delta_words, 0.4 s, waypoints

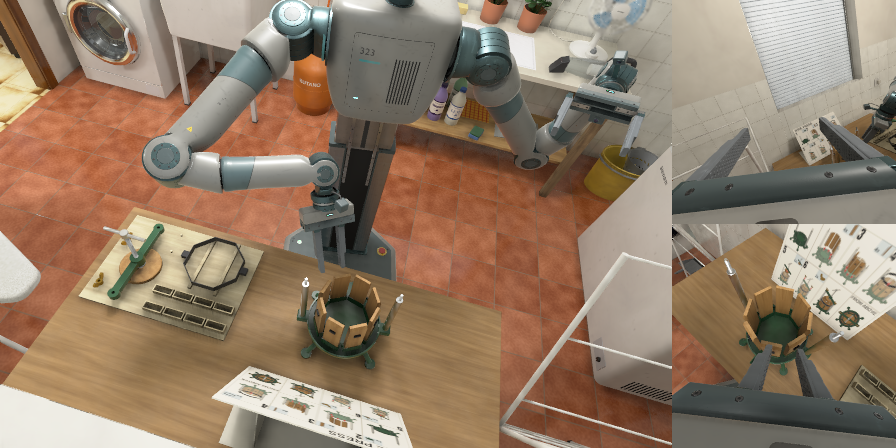R 86 925 559, 17 86 -48, -94 0 -33, 44. L 605 543 678, -54 7 -84, -82 16 55, 128. Base. Camera 1148, 8 80 60, 99 -11 0

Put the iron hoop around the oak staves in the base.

R left 66 down 19 away 18 tipaway 7 cw 27 tipleft 1 L right 0 tipaway 0 B500500500
